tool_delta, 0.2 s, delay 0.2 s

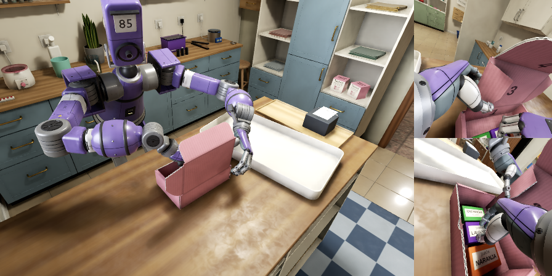R -40 643 651, 9 100 0, 99 -9 9, 21, tips 15 29 124, 21 65 125, 4 65 125, -12 66 121. L 86 568 617, -64 54 -54, -64 0 77, 57, tips 17 -10 124, 21 -82 125, 4 -82 125, -12 -83 121. Base. Camera 685, 2 60 80, 100 -3 0

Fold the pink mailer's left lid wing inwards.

R500499505500500500503t501497501i500500500m500500499r500500500 L468531453500500500495t499495500i500500500m500500500r500500500 B500500500
